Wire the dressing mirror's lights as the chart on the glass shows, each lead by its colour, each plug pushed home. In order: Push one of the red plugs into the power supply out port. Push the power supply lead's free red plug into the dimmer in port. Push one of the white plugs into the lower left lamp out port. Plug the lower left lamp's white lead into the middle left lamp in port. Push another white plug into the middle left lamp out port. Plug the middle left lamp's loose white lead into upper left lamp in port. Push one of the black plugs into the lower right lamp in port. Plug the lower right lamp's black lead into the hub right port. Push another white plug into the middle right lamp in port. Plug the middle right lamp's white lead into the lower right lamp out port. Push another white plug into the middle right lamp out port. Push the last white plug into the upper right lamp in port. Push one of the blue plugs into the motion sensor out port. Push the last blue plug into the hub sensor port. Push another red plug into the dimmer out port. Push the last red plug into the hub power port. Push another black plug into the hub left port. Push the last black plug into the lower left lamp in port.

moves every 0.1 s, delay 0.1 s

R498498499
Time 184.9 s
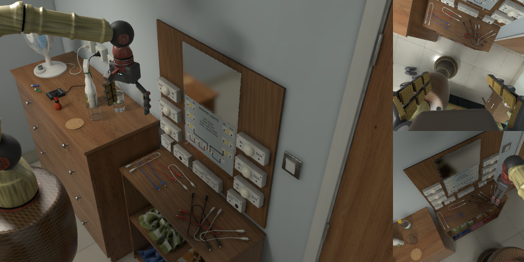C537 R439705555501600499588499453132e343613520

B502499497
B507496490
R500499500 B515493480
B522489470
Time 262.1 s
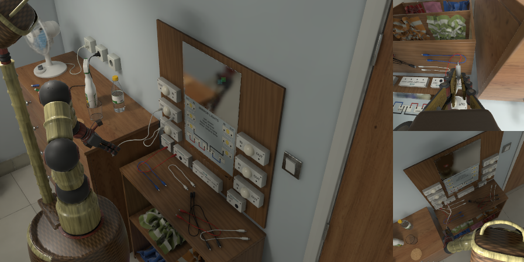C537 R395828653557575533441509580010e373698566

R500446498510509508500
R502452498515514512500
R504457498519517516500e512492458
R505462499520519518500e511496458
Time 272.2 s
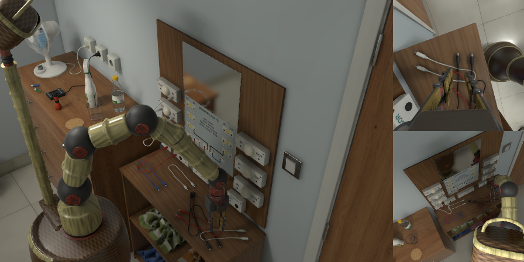C537 R519858552500600496407499463030e449710545

R502517493
R500509497
hold
R498498500500500499500
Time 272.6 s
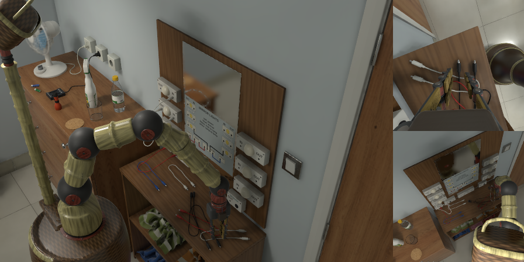C537 R520865549501600494407499464030e453715544

R499498501
R499499500500500500492
R501503495
R502507491500500499500
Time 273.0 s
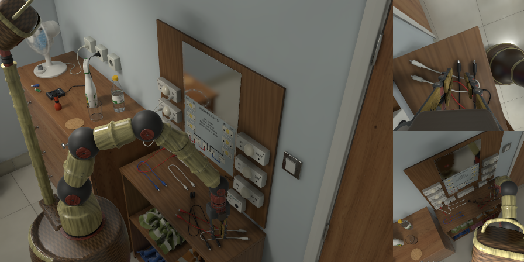C537 R520865549501600494407499464030e453715544

R502511491
R501512493
R499510498
R498506502
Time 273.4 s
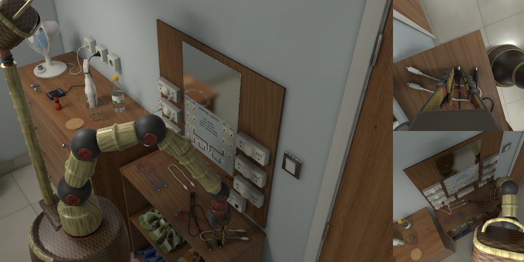C537 R522870545502600494407500465022e456718542

R497502504
R496500505
R495501506
R495501506
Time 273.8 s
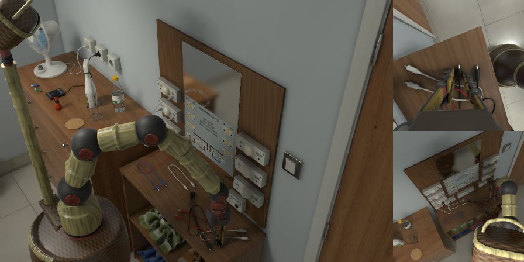C537 R521871547503600494406500465022e456719543

R496501504
hold
hold
R498501501500500500478
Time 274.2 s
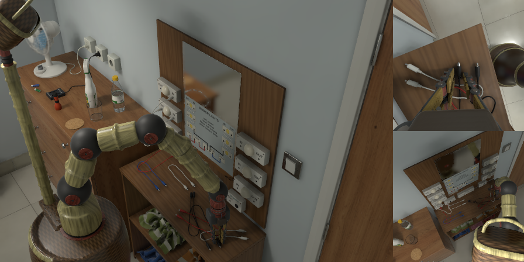C537 R521871548503600494406501465022e456719544

hold
hold
hold
hold
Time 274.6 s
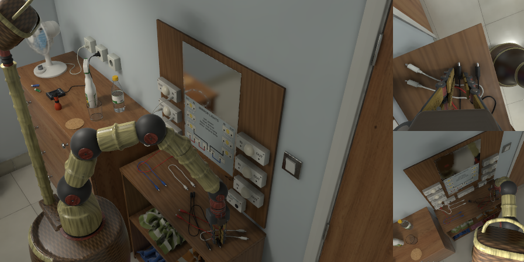C537 R521871548503600495406501465020e456719544

hold
hold
hold
hold
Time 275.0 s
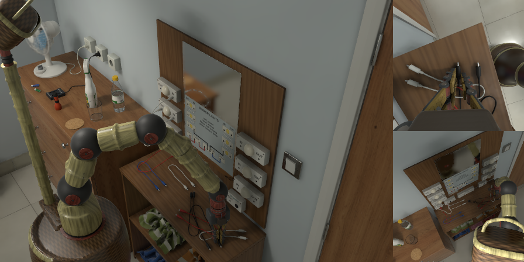C537 R521872548503600495406501465011e456719544

hold
hold
hold
R496489501
R494477503
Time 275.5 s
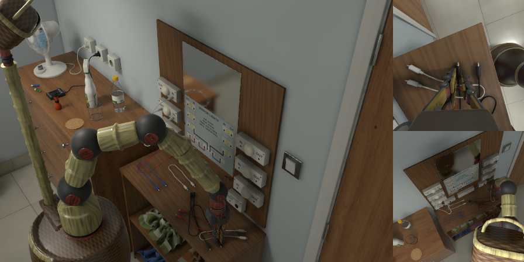C537 R521872548503600495406501465011e456719544

R492461508
R489452512
R488445515
R487443516
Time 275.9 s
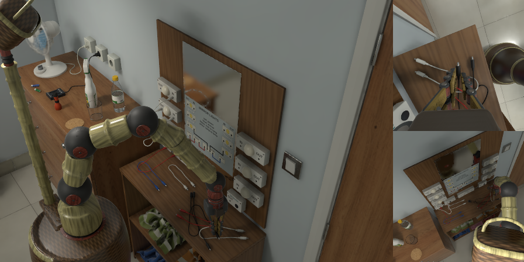C537 R518858551504600494406501465011e448710545

R487443517500499501500
R486445517499496501500
R488451515497486500500
R490460512495475499500
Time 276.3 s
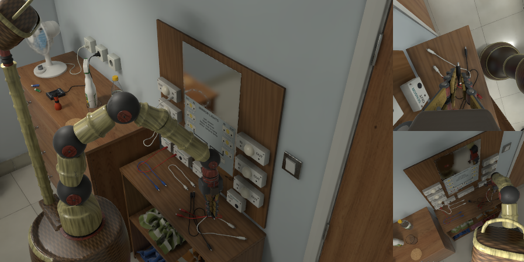C537 R512834558504600494407501462011e433696546

R493472509492467498500
R497481507490463498500
R499488505489461499500
R501491504488460499500
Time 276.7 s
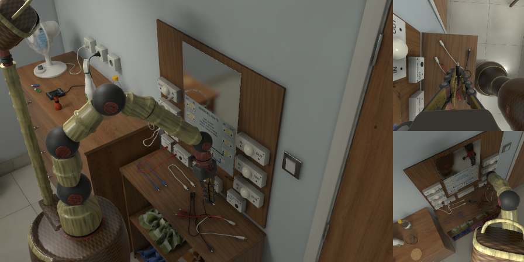C537 R509821563513598485439495421011e421690548

R502495504487461500500
R503498504485462501500
R506500505484462502500
R508502506484462503500
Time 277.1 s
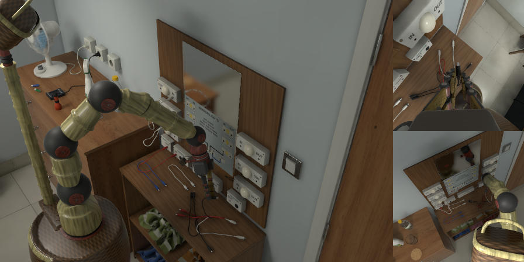C537 R511820565523594475493476403011e420690552

R511503507483464503500
R514505508483466503500
R520507513485473503500
R526509518489481503500
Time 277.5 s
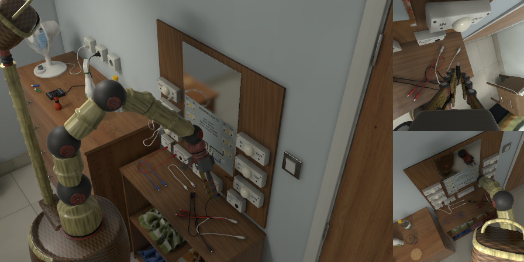C537 R516822568532589468538456418011e423692555

R528509520494490502500
R526507518
R520503514
R513500510
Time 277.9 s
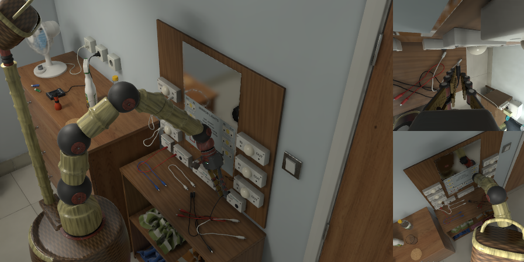C537 R528826576535586464553450432011e433699563

R506499505
R501499501501500499500
hold
hold
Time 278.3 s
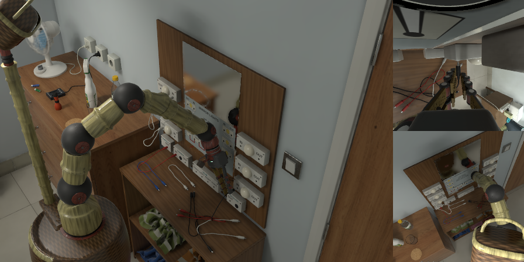C537 R532827579536586464553450431011e436701565

hold
hold
R499498500
R498498500
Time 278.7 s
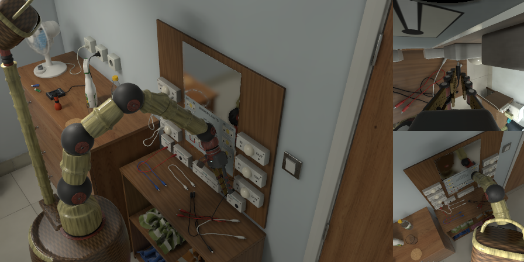C537 R532827579536586465553450431011e436701565

hold
hold
hold
hold
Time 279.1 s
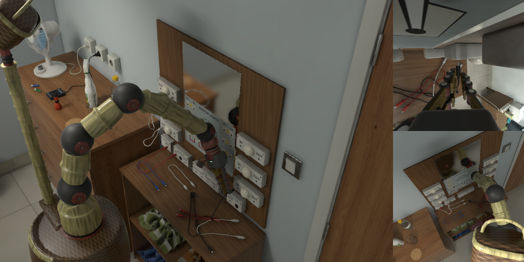C537 R531827579536586465553450431011e436700565

hold
R501499500500499500500
R503499500501497499500
R504500500501497499500
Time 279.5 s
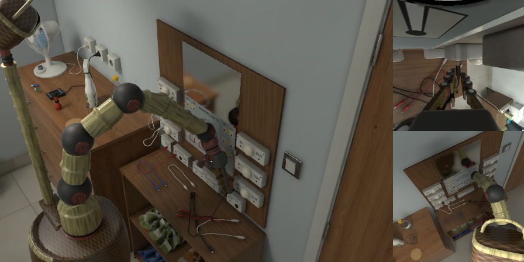C537 R532827579536586465553450432011e436701565

R502499500501498499500
R502499501
R502498502
R503498503
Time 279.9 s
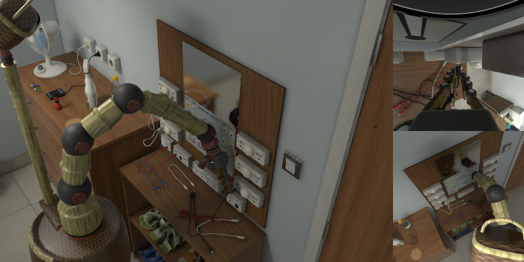C537 R533827580538586467555450433011e436701564

R504498503
R504498503
R505498504
R506498505501499499500
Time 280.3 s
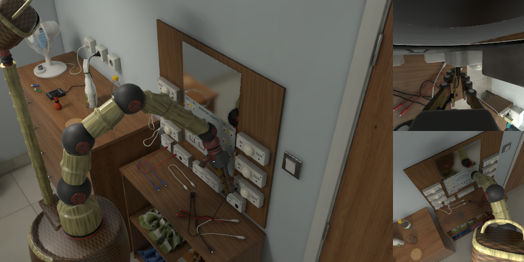C537 R534827581538586467554450433011e437701565

R506497505
R506497506
R507497506501499498500
R506497505
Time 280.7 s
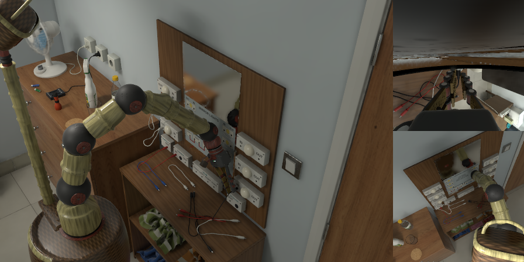C537 R536827582538586467555450433011e438702566

hold
hold
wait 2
R502498502501499499500
R500498500500500500500
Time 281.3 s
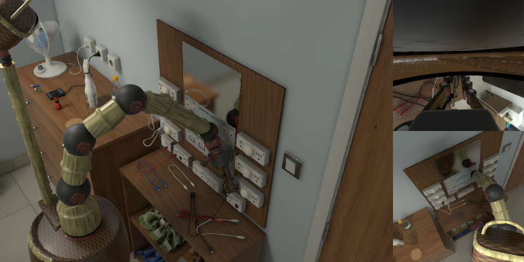C537 R536827582538586466554450433011e439703566

R499498499
R498499499500500499513
hold
hold
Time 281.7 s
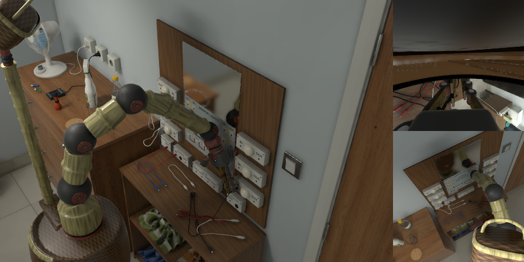C537 R536827582538586466554449433011e438702566

hold
R499497499
hold
R497496499
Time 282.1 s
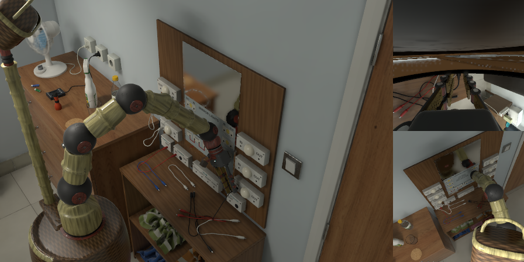C537 R536827582538586466554449433024e438702566

R490489498501500500500
R481482496502502500500
R470484486505508499500
R464493475509515499506
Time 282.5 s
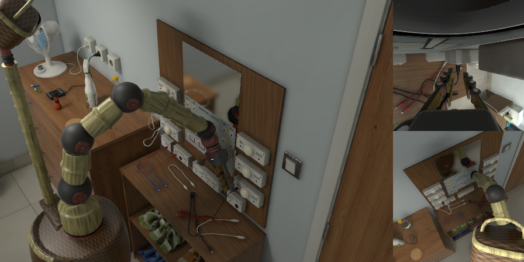C537 R532823581538586467553450432024e433699564

R467504469512521498500
R475513468514526498500
R480519468514528499500
R483521469514529499500
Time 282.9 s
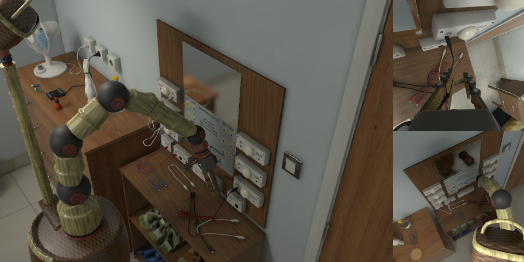C537 R518825569532590472529462412024e425693556

R485523471514531500500
R488523473514532500500
R491525476513532500500
R493526478512533501500
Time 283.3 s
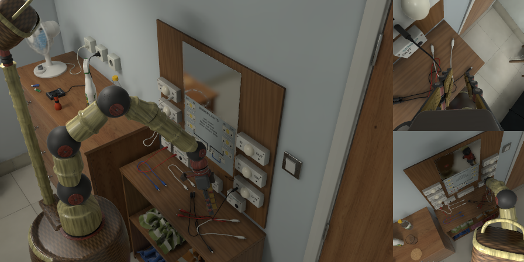C537 R512835557522595479485482403030e427695549

R494526479511534502500
R496526481510534502500
R498526483509532503500
R498527484507529503500
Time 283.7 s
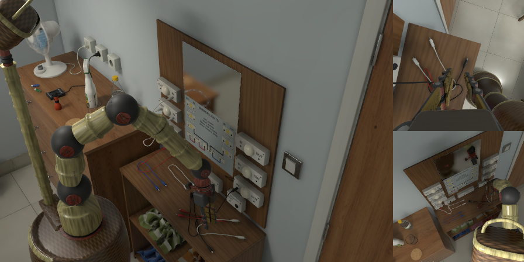C537 R510847548511599488440497420030e435700544

R498527486505523503500
R498526490504515502500
R499521494502508500500
R498516496
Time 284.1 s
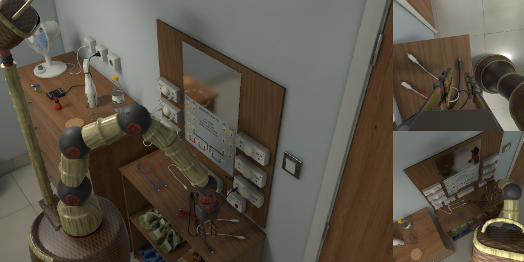C537 R510860542503600495416500446030e445707540

R499507498
hold
R499498500500500500500
hold
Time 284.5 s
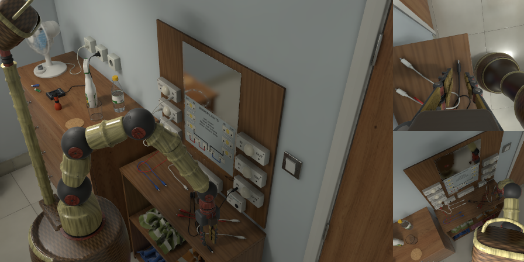C537 R510864541503600495415500448030e447710540

hold
R499504500500499499492
R499509500
R499513499500499500500
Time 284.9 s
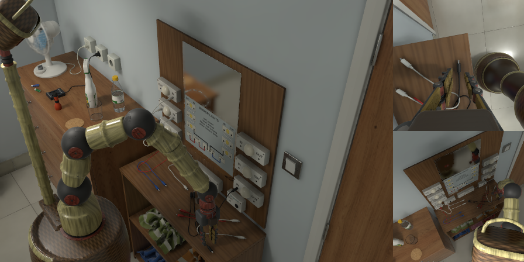C537 R510865541503600495415500448030e448711540

R499513499
R499510499
R499506500
R499502500
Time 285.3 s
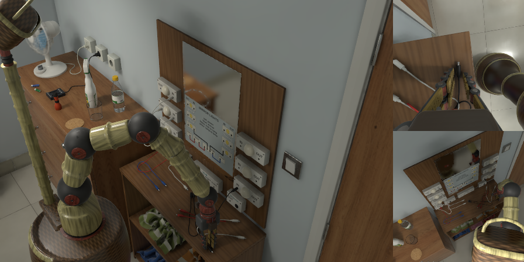C537 R510871541503600495415500447022e451715540

hold
hold
R499499500499500500478
hold
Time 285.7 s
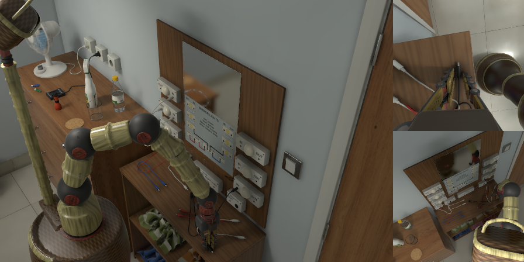C537 R510872541503600495415500447022e451715540

hold
hold
hold
hold
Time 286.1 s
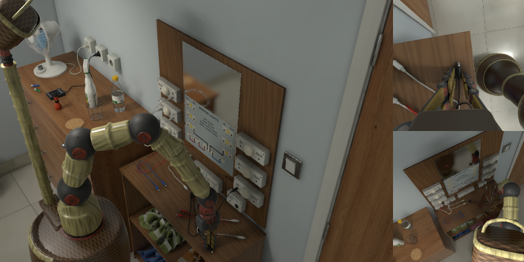C537 R510872541503600494415500447015e451715540

hold
hold
hold
hold
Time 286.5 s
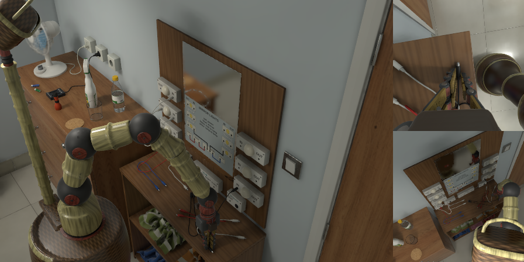C537 R510872541503600494415500447011e452715540

hold
hold
hold
hold
R498497501
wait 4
R500487497
